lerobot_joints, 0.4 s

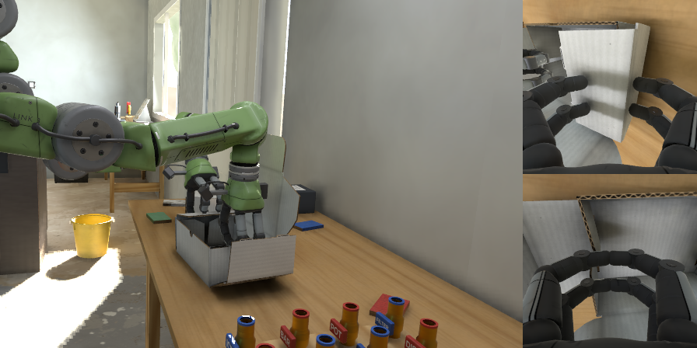R joints -16 1 64 34 143 120 62, 541 -45 65, 2 8 -100, -6 100 7, 0, tips 19 -5 127, 18 5 128, -18 6 128, -18 -5 128. L joints 11 10 21 77 164 141 41, 530 136 79, 4 -59 -80, -5 80 -59, 48, tips 18 32 131, 18 -32 131, -18 -32 131, -18 32 130. Torso joints 759. Base. Camera 213 -852 372, 41 90 -17, 91 -40 6
{"right_j1.pos": -16.2, "right_j2.pos": 0.8, "right_j3.pos": 64.5, "right_j4.pos": 34.2, "right_j5.pos": 143.0, "right_j6.pos": 120.2, "right_j7.pos": 62.5, "right_grip.pos": 0, "right_thumb_x.pos": 19.0, "right_thumb_y.pos": -5.0, "right_thumb_z.pos": 127.4, "right_index_x.pos": 18.4, "right_index_y.pos": 5.0, "right_index_z.pos": 128.3, "right_middle_x.pos": -18.4, "right_middle_y.pos": 5.7, "right_middle_z.pos": 127.7, "right_ring_x.pos": -18.4, "right_ring_y.pos": -4.8, "right_ring_z.pos": 127.8, "left_j1.pos": 11.0, "left_j2.pos": 10.5, "left_j3.pos": 21.5, "left_j4.pos": 76.8, "left_j5.pos": 164.1, "left_j6.pos": 140.8, "left_j7.pos": 40.9, "left_grip.pos": 38, "left_thumb_x.pos": 18.1, "left_thumb_y.pos": 32.2, "left_thumb_z.pos": 130.7, "left_index_x.pos": 18.4, "left_index_y.pos": -31.8, "left_index_z.pos": 130.8, "left_middle_x.pos": -18.4, "left_middle_y.pos": -31.6, "left_middle_z.pos": 130.6, "left_ring_x.pos": -18.4, "left_ring_y.pos": 31.9, "left_ring_z.pos": 130.3, "t1.pos": 759.0, "forward.pos": 0.0, "left.pos": 0.0, "turn_left.pos": 0.0}

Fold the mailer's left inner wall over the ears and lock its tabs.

{"right_j1.pos": -15.6, "right_j2.pos": 1.4, "right_j3.pos": 64.0, "right_j4.pos": 32.2, "right_j5.pos": 144.7, "right_j6.pos": 118.9, "right_j7.pos": 62.3, "right_grip.pos": 0, "right_thumb_x.pos": 18.9, "right_thumb_y.pos": 10.6, "right_thumb_z.pos": 116.6, "right_index_x.pos": 18.4, "right_index_y.pos": -21.2, "right_index_z.pos": 107.5, "right_middle_x.pos": -18.4, "right_middle_y.pos": -18.5, "right_middle_z.pos": 108.5, "right_ring_x.pos": -18.4, "right_ring_y.pos": 20.1, "right_ring_z.pos": 107.7, "left_j1.pos": 2.9, "left_j2.pos": 10.1, "left_j3.pos": 22.5, "left_j4.pos": 77.9, "left_j5.pos": 150.8, "left_j6.pos": 139.5, "left_j7.pos": 45.2, "left_grip.pos": 38, "left_thumb_x.pos": 18.1, "left_thumb_y.pos": 32.3, "left_thumb_z.pos": 131.7, "left_index_x.pos": 18.4, "left_index_y.pos": -31.8, "left_index_z.pos": 129.8, "left_middle_x.pos": -18.4, "left_middle_y.pos": -26.6, "left_middle_z.pos": 130.6, "left_ring_x.pos": -18.4, "left_ring_y.pos": 26.7, "left_ring_z.pos": 130.3, "t1.pos": 753.9, "forward.pos": 0.0, "left.pos": -0.1, "turn_left.pos": 0.0}
